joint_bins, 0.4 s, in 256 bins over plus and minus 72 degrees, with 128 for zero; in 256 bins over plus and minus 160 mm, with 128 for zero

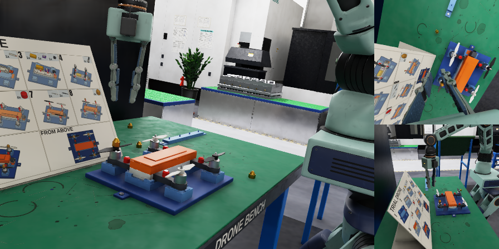R joints -56 38 -45 88 28 66 61, 510 235 173, 0 1 -100, -82 -57 0, 28. Torso joints 345. Base. Camera -10 855 287, 47 -86 -21, -85 -50 13

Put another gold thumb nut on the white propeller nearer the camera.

153 138 133 118 132 128 96 51 128 128 128 128
